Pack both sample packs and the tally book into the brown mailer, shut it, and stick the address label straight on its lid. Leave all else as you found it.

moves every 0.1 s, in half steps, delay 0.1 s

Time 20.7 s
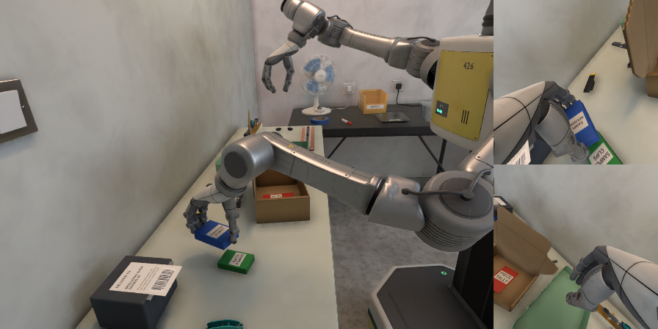C522 R524537507500600500400500501024t515531635i525571635m506571635r489572631e590498584 L480598395497600500577502436083t511497634i525398636m507398635r489398631e580567343

L625468494502546496500t500487500
L622468508500544496500t500487500
L612470535500542496500t500487500
L593472563500542496500t500487500
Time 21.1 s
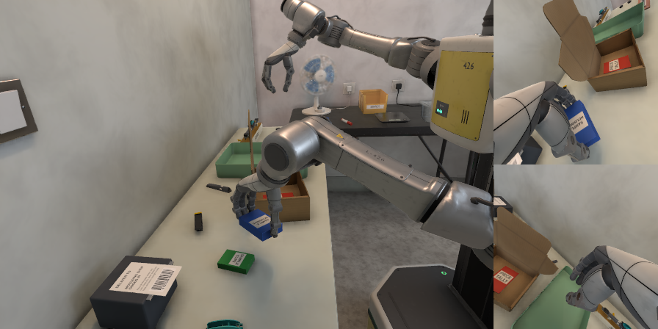C522 R524537507500600500400500501024t515531635i525571635m506571635r489572631e589498584 L508591396498600500549502413083t511497634i525398636m507398635r489398631e591566330

L559482595500536496500t499487500
L527492618502530498500t499487500
L508498629502528498500t499487500
L502498629500526498500t499487500
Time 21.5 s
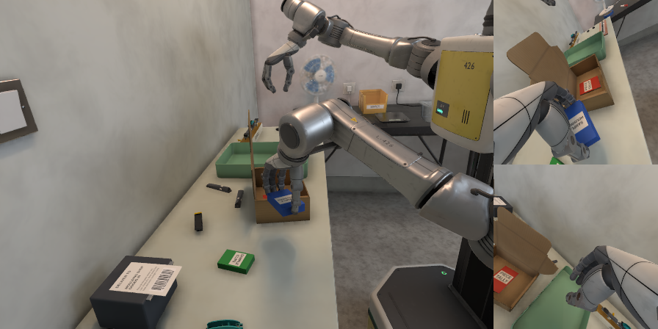C522 R523537507500600500400500501024t515531635i525571635m506571635r489572631e589498584 L516589416499600501530501405083t511497634i525398636m507398635r489398631e583567339

L500496628500524498500t499487500r500503501
L502498627502524500500t499487500
L502506625502522502500t499487500
L501522614502520502500t499487500r500502500
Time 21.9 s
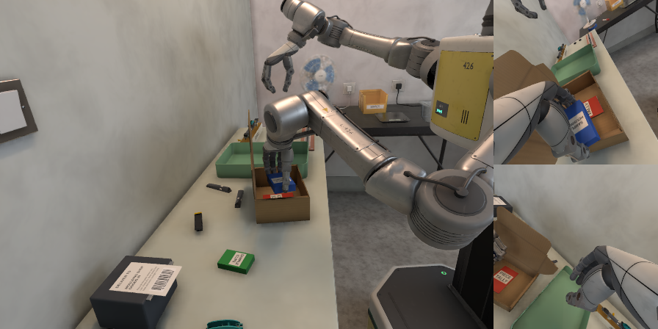C522 R523537508500600500400500501024t515531635i525571635m506571635r489572631e589498584 L516589443500600501512501401083t511497634i525398636m507398635r489398631e570567358

L500554578502514500500t499487500
L501582538500508500500t499487500
L501580510t499488500
L502562498502500502500t499488500
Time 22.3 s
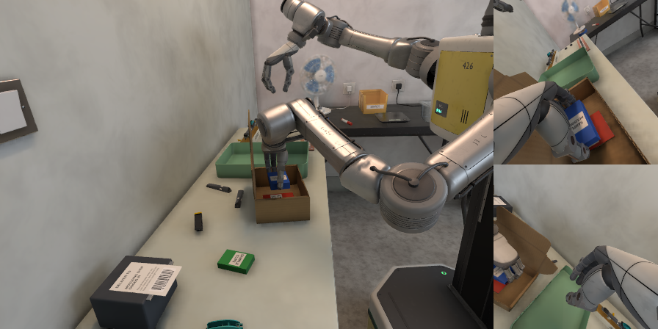C522 R523537508500600500400500501024t515531635i525571635m506571635r489572631e589498584 L516602458501600500502500400083t511497634i525398636m507398635r489398631e569573368

L502542496t499488500
L502526498t499487500
L502512498t499487500
Lt499487500
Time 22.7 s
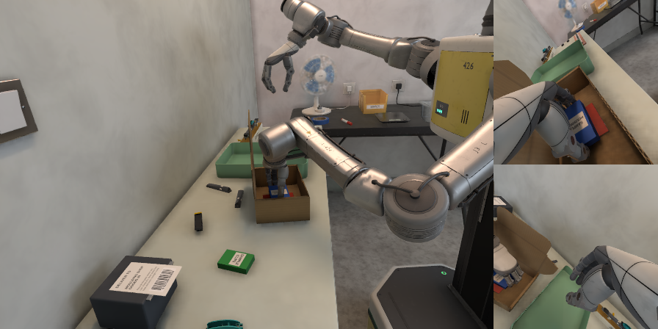C522 R523537508500600500400500501024t515531635i525571635m506571635r489572631e589498584 L516610458500600501502501400083t511497633i525398636m507398635r489398631e571577368

Lt499488500
Lt499488500
Lt499487500
Lt499487500
L500498498t499487500
Lt499488500
L500496498t499488500
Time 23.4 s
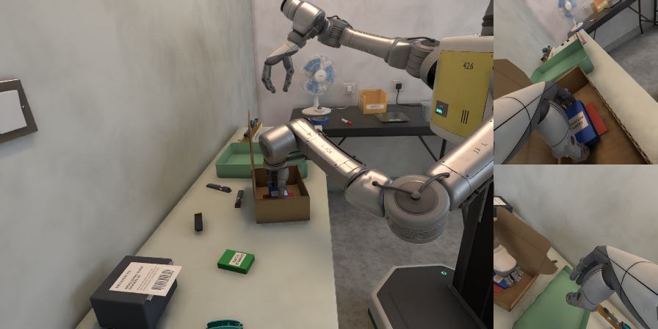C522 R523537508500600500400500501024t515531635i525571635m506571635r489572631e589498584 L516611457500600501503501400083t511497633i525398636m507398635r489398631e571577368

Lt499487500
Lt499487500
Lt499487500
Lt499494500i500503500m500502500r500501500
Lt500501500i500501500m500501500r500501500
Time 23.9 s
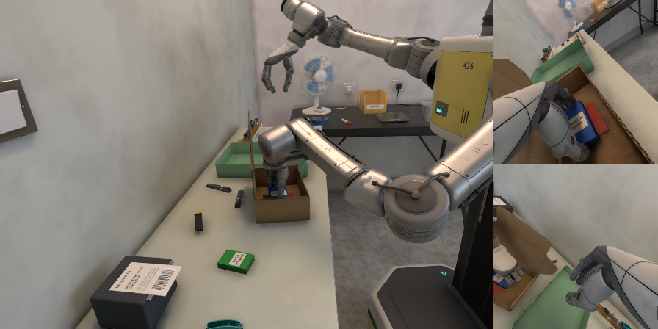C522 R523537508500600500400500501024t515531635i525571635m506571635r489572631e589498584 L516610457500600501503501400083t511497633i525398636m507398635r489398631e571576368

L502496498i500499500m500499500r500499500
Lm500499500
L502486498t500500501i500499500m500498500r500498500
L502470500t500501500i500499500r500498500
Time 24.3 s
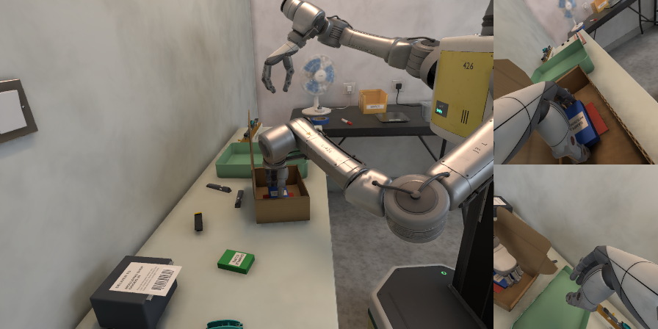C522 R523537508500600500400500501024t515531635i525571635m506571635r489572631e589498584 L516609457500600501503501400087t510499633i525397636m507396635r489397631e571576368

L502446494500498500500t499505500i500495500m500495500r500495500
L502418480500494500500t499507500i500497501m500495500r500495500
L504418450500482500500i500495500m500497500r500497500
L505440412500464500500t500502500i500499500
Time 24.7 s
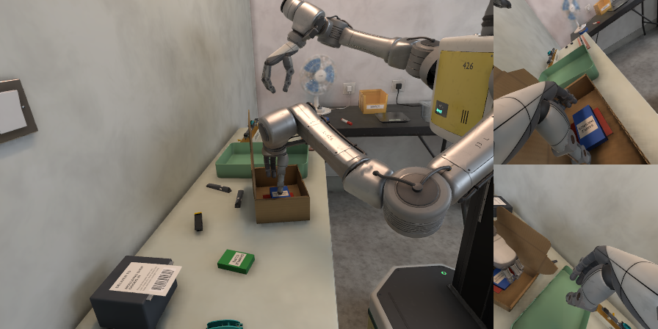C522 R523537508500600500400500501024t515531635i525571635m506571635r489572631e589498584 L516595453499600501509501400099t509506634i525391636m507391635r489391631e570570363

L507468382500452500500
L508486368500448500500t500499500i500502500
R502498498 L508498366500448498500
L508500370500448498500
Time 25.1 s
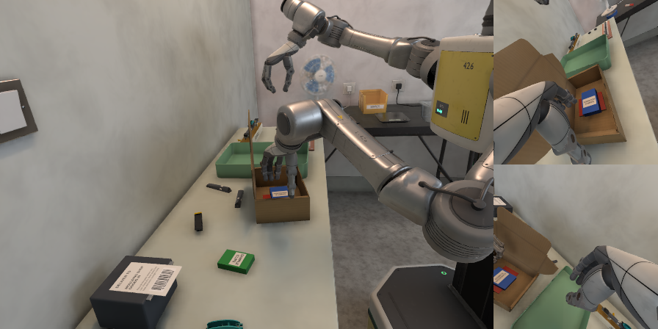C522 R524537507500600500400500501024t515531635i525571635m506571635r489572631e589498584 L517591426499600501544502410097t509506634i525393636m507392635r489391631e583571342

L504506372500456500500e574506430
L502516372498470500500e571502437
L477522390498476500500
L432522420500468500500
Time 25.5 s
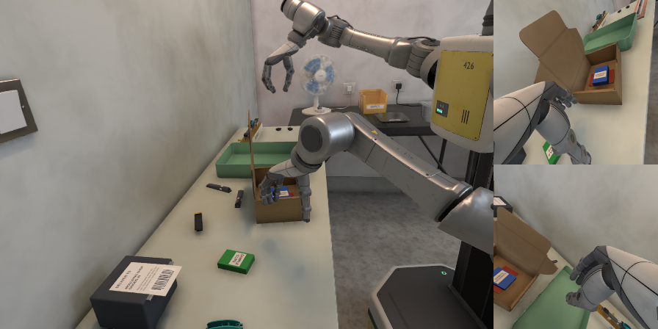C522 R524537507500600500400500501024t515531635i525571635m506571635r489572631e589498584 L515594400498600501566502425097t509506634i525393636m507392635r489391631e597571329

L396520450500458500500
L378516466498452500500
L388522475498454500500
L409540481498460502500
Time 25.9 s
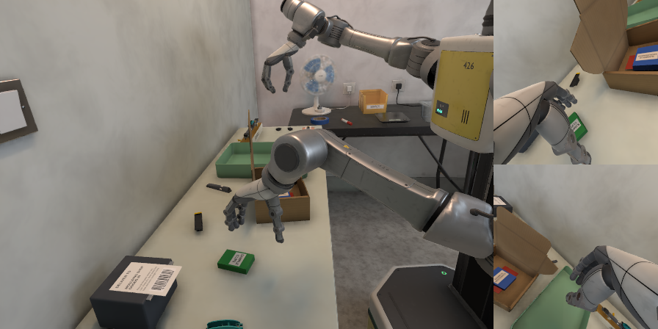C522 R523538508500600500400500501024t515531635i525571635m506571635r489572631e589498584 L492598391500600502587501450097t509506634i525393636m507392635r489391631e588572337

L441552489498474504500
L472548498498488504500
L494534504
hold
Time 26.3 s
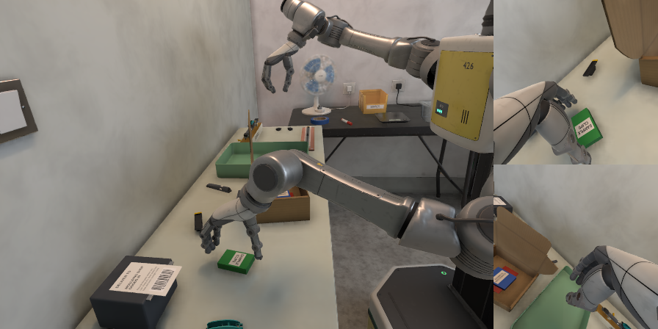C522 R523537507500600500400500501024t515531635i525571635m506571635r489572631e589497584 L484608389499600501592501461097t509506634i525393636m507392635r489391631e586576343

L502502502
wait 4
L502498502
hold
L502498502
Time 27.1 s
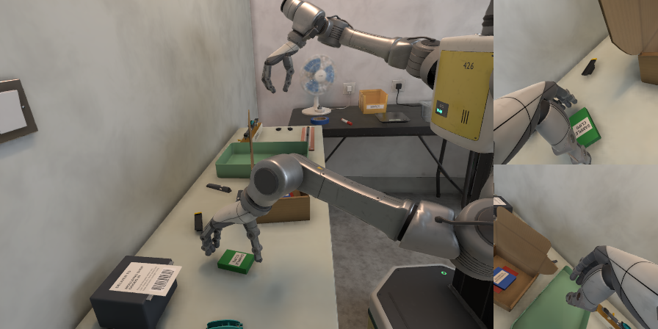C522 R523537508500600500400500501024t515531635i525571635m506571635r489572631e589498584 L483609390498600500592502461097t509506634i525393636m507392635r489391631e586576343

hold
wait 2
L502502500
L502508500
L502510500
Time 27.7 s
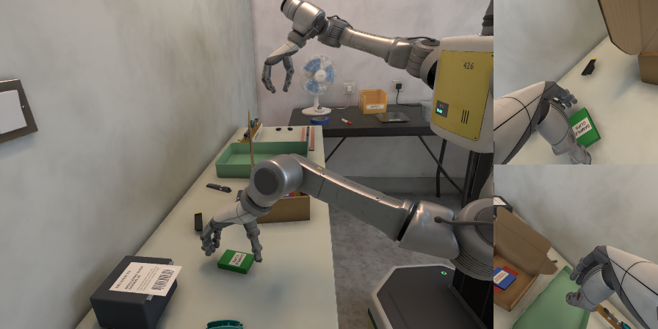C522 R523537508500600500400500501024t515531635i525571635m506571635r489572631e589498584 L483610390498600500592502461097t509506634i525393636m507392635r489391631e586577343

L502510500
L502510500
L502510500
L502508500
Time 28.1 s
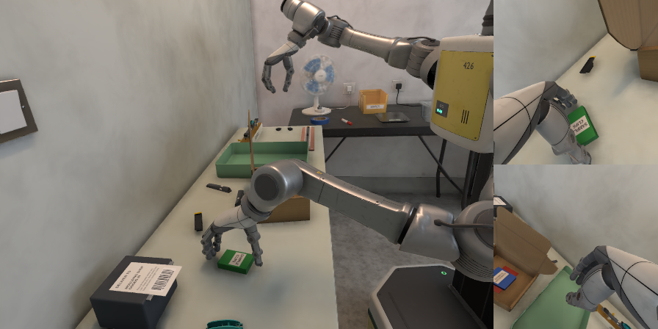C522 R523537508500600500400500501024t515531635i525571635m506571635r489572631e589498584 L483612390498600500592502461097t509506634i525393636m507392635r489391631e587578344

L502506500
hold
L502500500
hold
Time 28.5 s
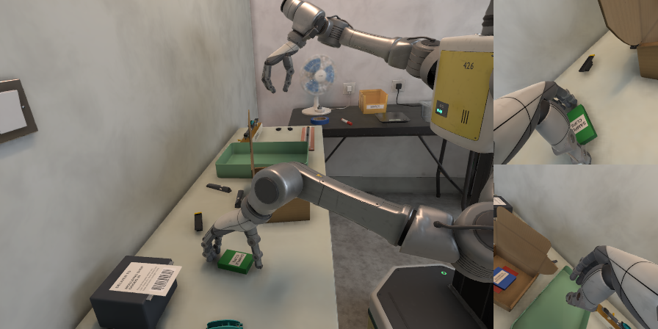C522 R523537508500600500400500501024t515531635i525571635m506571635r489572631e589498584 L483613390498600500592502461097t509506634i525393636m507392635r489391631e587578344

hold
Lt501497500i500502500m500504500r500504500
L502500500t501495500i500504500m500505500r500505500
Lm500506500r500505500
L502500500t501496500i500503499m500505500r500505500
Lt501495500i500503499m500505500r500505500
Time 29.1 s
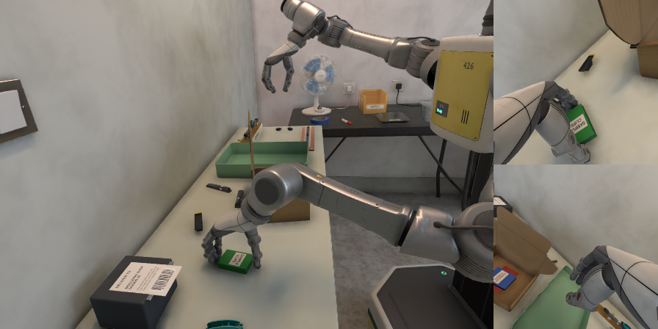C522 R523537508500600500400500501024t515531635i525571635m506571635r489572631e589498584 L483614390498600500592502461086t510500634i525397636m507398635r489397631e587579344

Lt501495500i500504500m500505500r500505500
Lt501495500i500506500m500505500r500505500
Lt501495500i500507500m500505500r500505500
Lt501495500m500505500r500505500
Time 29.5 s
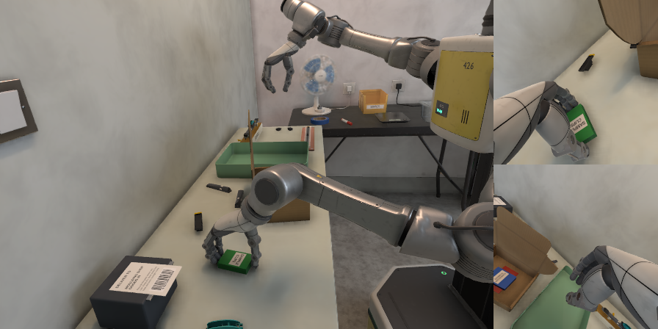C522 R523537508500600500400500501024t515531635i525571635m506571635r489572631e589498584 L483614390498600500592502461072t511493634i525405635m507405635r489405631e587579344

Lt501495500i500506500m500505500r500505500
Lt500500501i500506500m500501500r500505500
Lt500498500i500502500r500501500
Lt501492500i500502500m500501500
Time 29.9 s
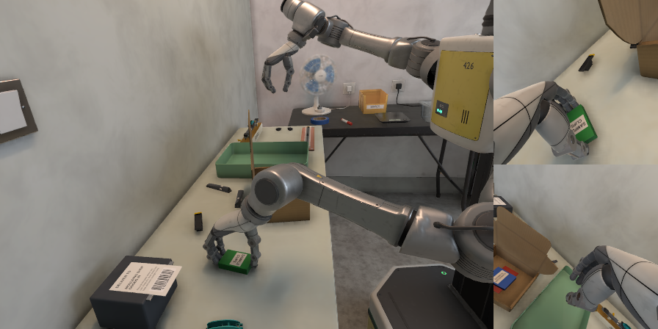C522 R523537508500600500400500501024t515531635i525571635m506571635r489572631e589498584 L483614390498600500592502461070t511494634i525408635m507407635r489408631e587579344

Lt501486499i499503500m500502500r500501500
Lt501486500i499506501m500503500r500501500
Lt501487499i499508500m500505499
Lt500488500r500502500
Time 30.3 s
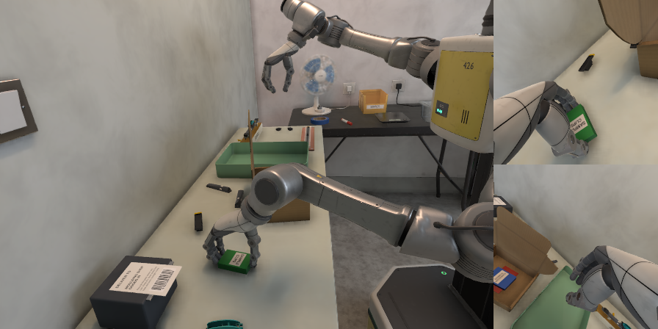C522 R523537508500600500400500501024t515531635i525571635m506571635r489572631e589498584 L483614390498600500592502461068t512491634i525407636m507407635r489407631e587579344

Lt500488500m500505500
L502496500t500487500i500507500m500504500
L502478500t501487499
L506460500t501487499
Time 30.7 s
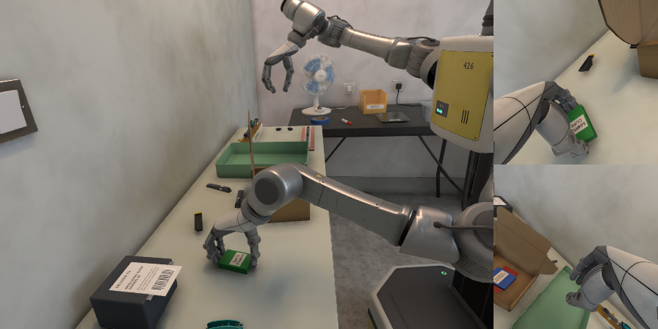C522 R523537508500600500400500501024t515531635i525571635m506571635r489572631e589498584 L483612390498600500592502461067t512491634i525408635m507408635r489407631e587578344

L520444504500506500500t500487500
L538438507500512500500t500487500
L567434511500524498500t500487500
L593436519500534498500t500487499
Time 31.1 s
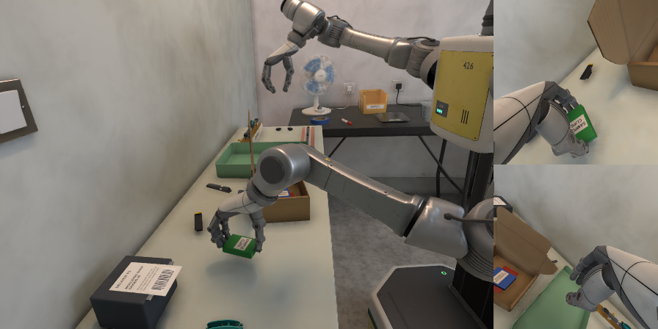C522 R523537508500600500400500501024t515531635i525571635m506571635r489572631e589498584 L494598392498600500586502450067t512491634i525408635m507408635r489407631e589574338

L606442534500544498500t500487499
L606450554500550498500t500487499
L594464578500554498500t500487500
L581478599502558498500t500487500
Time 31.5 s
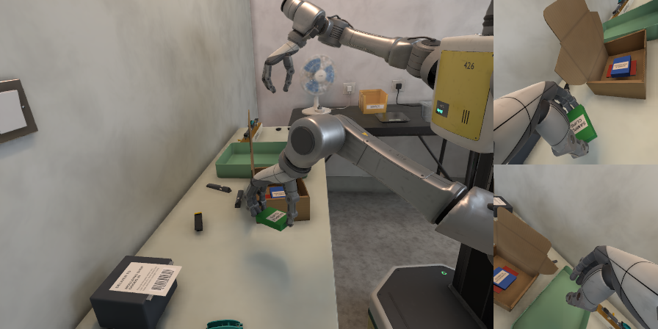C522 R524537507500600500400500501024t515531635i525571635m506571635r489572631e589498584 L514590404498600500563501422067t512491634i525408635m507408635r489407631e593569331

L561488615502558496500t500487500
L542492624500556496500t500487499
L518496628500550498500t500487499
L496498632502544500500t500487499
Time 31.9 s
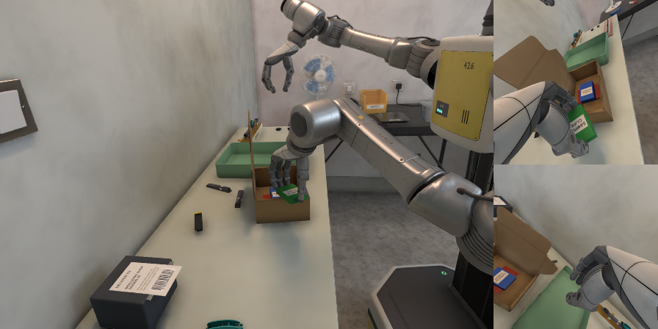C522 R523537508500600500400500501024t515531635i525571635m506571635r489572631e589498584 L521589427499600500533500405067t512491634i525408635m507408635r489407631e582569341

L482498631502538500500t500487500
L476504625502534500500t500487500
L478530603502528500500t500487500
L484556575502520500500t500487499
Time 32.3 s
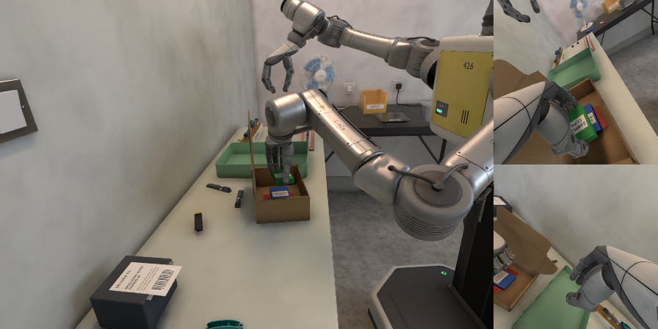C522 R523537508500600500400500501024t515531635i525571635m506571635r489572631e589497584 L516593454501600501506501400067t512491634i525408635m507408635r489407631e569568362

L493564540500512500500t500487499
L499558512t500487499
L500544498502500502500t500487500
L502530496t500487500
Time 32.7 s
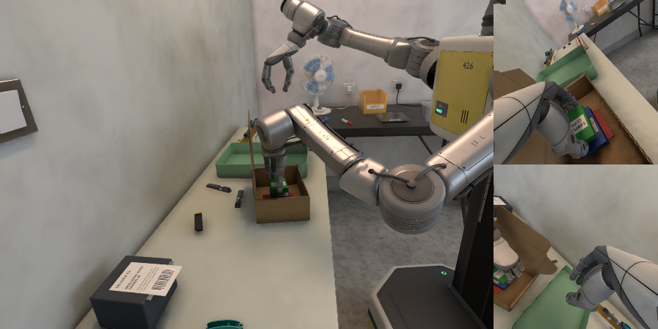C522 R523537508500600500400500501024t515531635i525571635m506571635r489572631e589497584 L516604458501600501502501400067t512491634i525408635m507408635r489407631e569573368

L502514498t500487500
Lt500487499
Lt500487499
Lt500487499
Lt500487500
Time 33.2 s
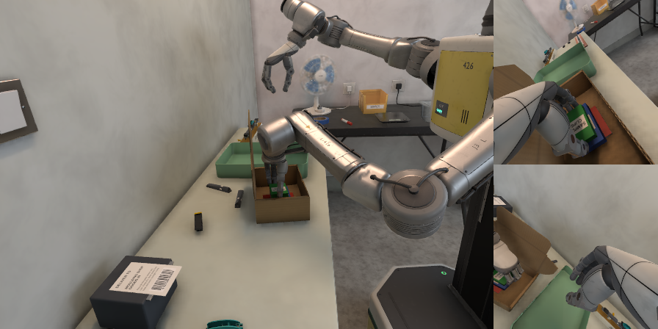C522 R523537508500600500400500501024t515531635i525571635m506571635r489572631e590498584 L516606458500600501502501400067t512491634i525408635m507408635r489407631e570574368

Lt500487500
L502498496t500487500
Lt500487499
Lt500487499
Lt500487499
Lt500487499
Lt500487500
Lt500494500i500503500m500502500r500501500
Lt500500501i500501500m500501500r500501500
R499498490500500502500 L502496498t500501500i500499500m500499500r500499500
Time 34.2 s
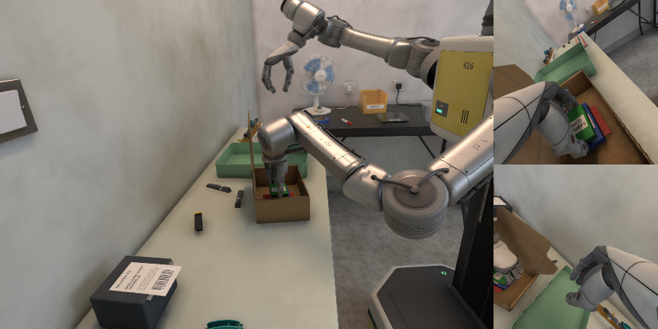C522 R523537508500600500400500501024t515531635i525571635m506571635r489572631e589498584 L516606457500600501502501400069t511493634i525408635m507407635r489407631e570574368

R490496473500500504500
R476494450501500508500 L500496498i500498500m500498500r500498500
R462492423501500514500 Lt500501500i500498500m500498500r500498500
R453492402501500518500 L504492498502500500500t499504500i500495500m500495500r500494500
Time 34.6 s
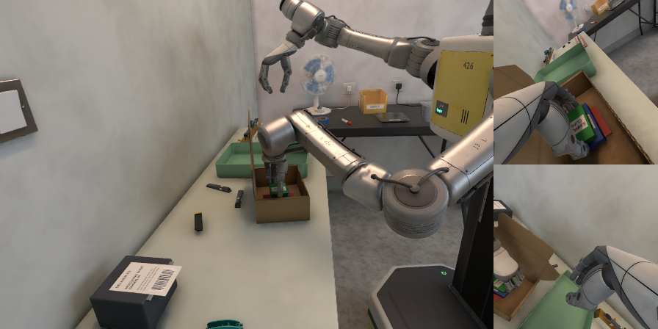C522 R518537498494600500400494501024t515531635i525571635m506571635r489572631e582497577 L515605457500600501502501400072t511494634i525406635m507405635r489406631e570574368

R446490391500500520500 L510480497506498500500t499508500i500492500m500492500r500491500
R445490385500500520500 L525478494514496501500t499509500i500490500m500490500r500490500
R445490383500500522500 L545488491528492502500
R449496388498500520500 L553502490538490503500
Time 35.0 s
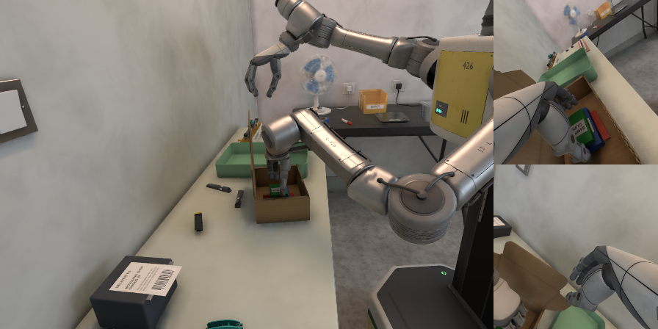C522 R505535475481598501402481501024t515531635i525571635m506571635r489572631e569496557 L520602457499599512505512401092t510503634i525395636m507395635r489395631e575578362

R458506396499500518500 L553516492538490503500
R470518419499500512500 L543522493530492502500
R486524449499498508500 L532516497518496501500
R498520476 L522508502508498501500
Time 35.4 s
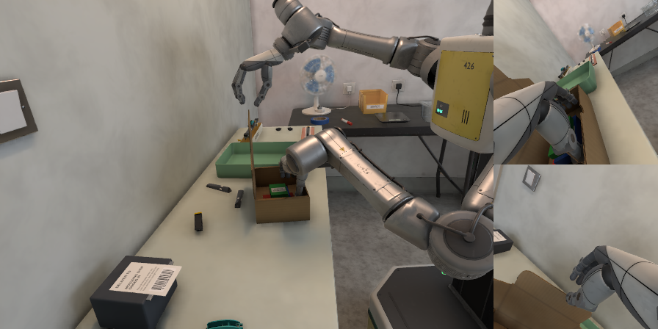C522 R497538457473596501404473501024t515531635i525571635m506571635r489572631e562497541 L529605456496594533510533406093t510504634i525394635m507394635r489394631e588590355

R502510494
R502500500
hold
Lt500499499
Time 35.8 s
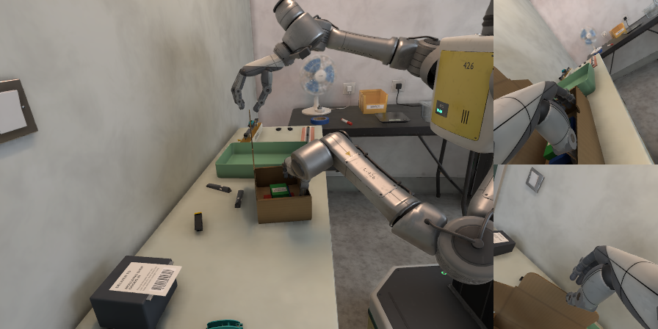C522 R497540456472596500404472501024t515531635i525571635m506571635r489572631e561498540 L530606456496594534511534407093t510504634i525394635m507394635r489394631e590591354

hold
hold
R504496504 L502500504
Lt500501500
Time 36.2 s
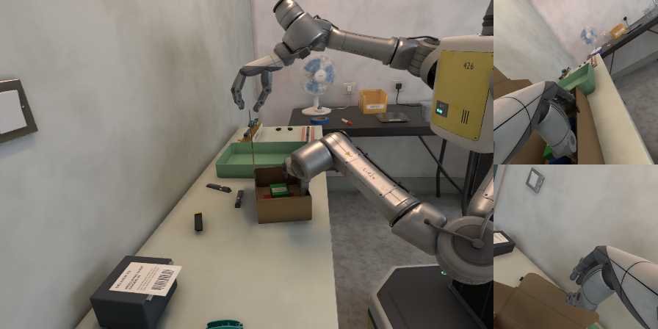C522 R497540456472596500404472501024t515531635i525571635m506571635r489572631e561498540 L530606456496594534511534407092t510503633i525394635m507394635r489394631e590591355

R502498502
hold
hold
R506510500t501503500i500499500m500498500r500498500
R508522499500498500500t501506500i500496500m500495500r500495500
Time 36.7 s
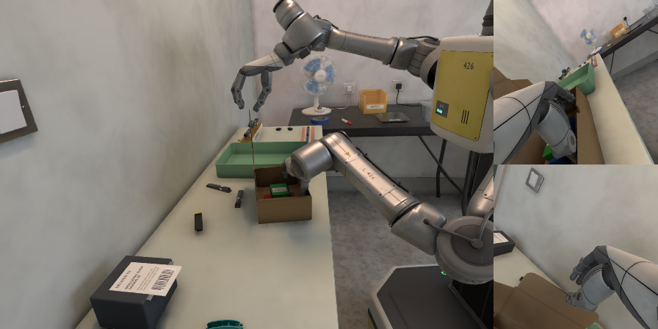C522 R498540456472596500404472501023t515531635i525571635m506570635r489571631e561498540 L530606457496594534511534407093t510504633i525394635m507394635r489394631e590591355

R506528498t501506500r500495500
R504530500500498500500t501505500i500496500m500495500r500495500
R504528500t501505500i500496500m500495500r500495500
R502524502500500502500t501505500i500496500m500495500r500495500
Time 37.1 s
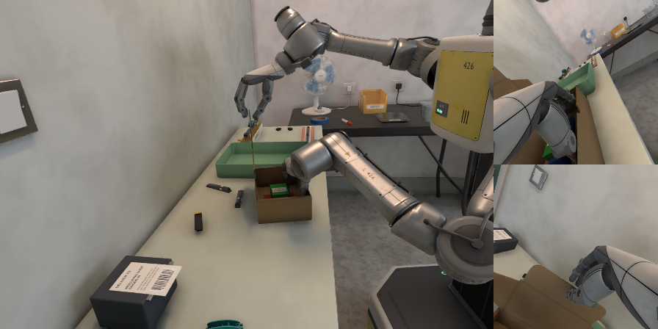C522 R498547456472596500404472499010t516538635i525566635m506564635r489565631e560501541 L530606457496594534511534407093t510504633i525394635m507394635r489394631e590591355

R504514502499500508500t501505500i500496500m500495500r500495500
R506504500499500514500t501505500i500495500m500495500r500495500
R506500500501500518500t501505500i500495500m500495500r500494500
R506500500500500520500t500500499i500495500m500500499r500500499
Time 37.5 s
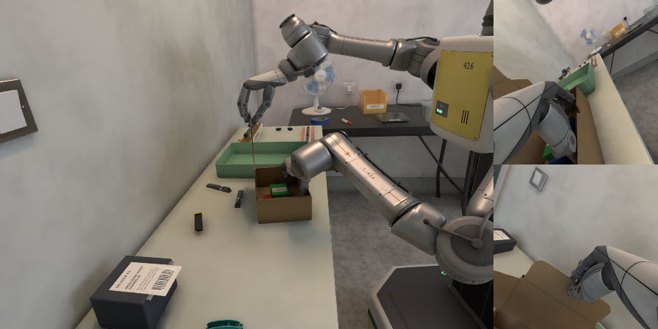C522 R498549456464593500407464499002t517542635i525560635m506559636r489560632e560502541 L530606457496594534511534407093t510504633i525394635m507394635r489394631e590591355

R506500500500500520500t500500499i500495500
R506502502499500518500t501509498i500498499m500497499r500497499 Lt500500501
R510500501499500516500t502517495i499495497m500494498r500498499
R514502501501500516500t503525491i498491495m500492497r500497499
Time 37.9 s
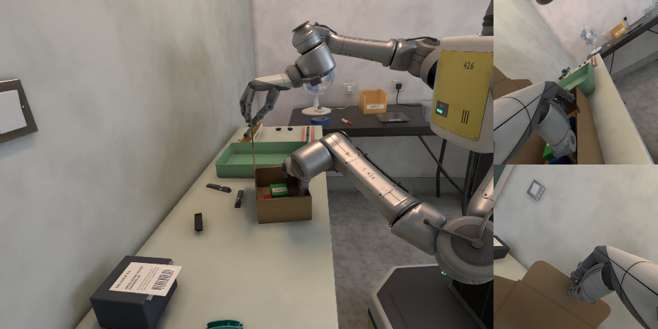C522 R499549456452588499412452499000t517542635i525559636m507559636r489561632e560503542 L530606457496594534511534407094t510504634i525394635m507394635r489394631e590591355

R520504502500502520500t503525490i497489495m499491496r500495498 Lt500499500
R526506502500502526500t503523491r500495498
R530510500500500530500t502522491i498488495
R532514501500500528500t502522491
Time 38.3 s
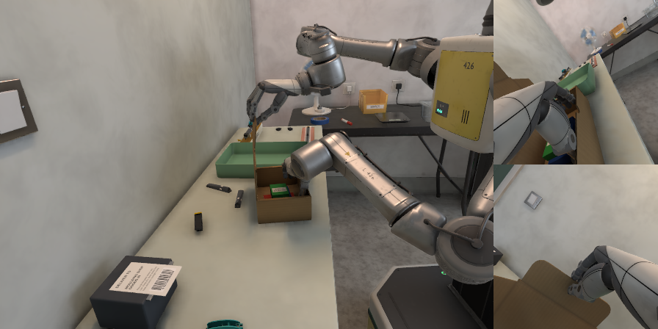C522 R504550456435576499424435499000t517544635i525559635m506559636r489561632e560504541 L530606457496594534511534407092t510503634i525394635m507394635r489394631e590591355

R530518500500500524500t502522491e494500475
R526522500498502520500t502522491e497478468
R522528500499502512500t502521491m500490495e497474462 L502498500
R518532499500500506500t502521492e497480464 Le500506506
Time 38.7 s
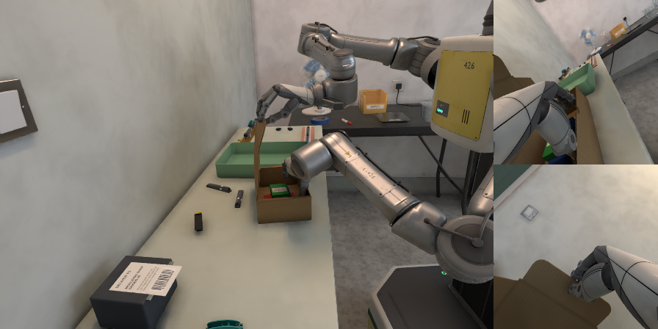C522 R509551456426567499433426500000t518545634i525560635m506560636r489562632e560500536 L530606457496594534511534407093t510503634i525394635m507394635r489394631e589591355

R514538499t502522491m500491496r500496498e496492470 L500500500500500500500
R510542501t502521491e496500474 Lt500500499
R508540501t502522491i498489496m499492497r500499500e496500474 L500498500
R508536499t503523490e496500474
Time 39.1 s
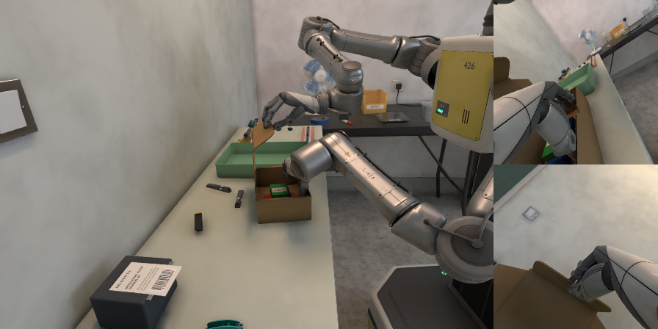C522 R511558456425566499434425500000t517544635i525558635m507559635r489559630e559498531 L530606457496594534510534407092t510503633i525394635m507394635r489394631e590592355

R506532500t503523490i498490496r500501501e496502476 Lt500501500
R504532500t503524490e496506478
R500528500t503524490 Lt500500501
Rt503525489 Lt500500501
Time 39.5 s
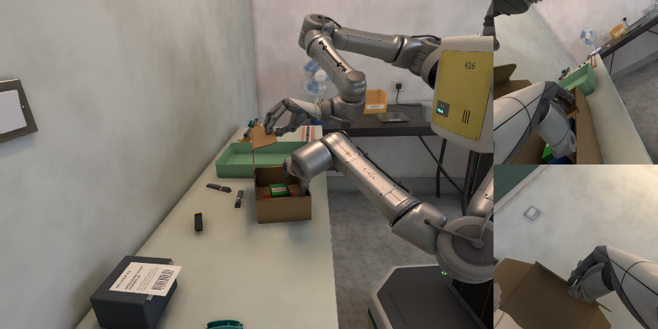C522 R512561456424564499436424500002t517542635i525559635m506562635r489560631e559497526 L530606457496594534510534407093t510504633i525394635m507394635r489394631e590592355

Rt503526490i497489496r500498499
Rt503526490
R500512500t502520493i498492497m500492498 Lt500499500i500502500m500502500r500502500
R500502500t501507498i500497499m500497499r500500501e502492498 Lt501495500i500505500m500505500r500505500
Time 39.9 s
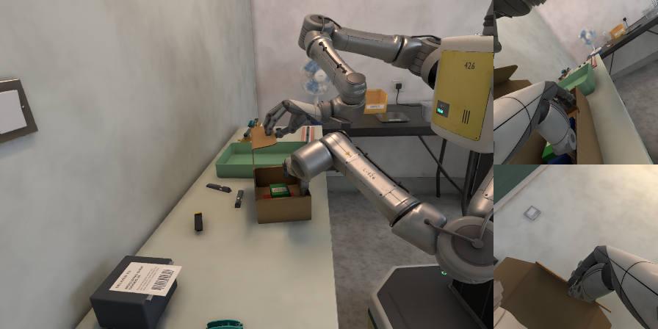C522 R512561456424564499436424500003t517541636i524559635m506561635r489559631e559497526 L530606457496594534510534407093t510504634i525395636m507395635r489394631e590592355

R498492500501502492500t500500499i501500500m500501500r500501501e506474494 L500496502t501492500i500508500m500508500r500508500
R498490500501502490500i501501500r500502500e508472495 Lt502490500i500509500m500510500r500510500
R500490500501500490500t500499500i501502500m500502500r500502500e510472499 L502492500t502490500i500510500m500511500r500511500
R504484502501500486500m500502500r500503500 L500480500t502490500i500511500m500511500r500511500
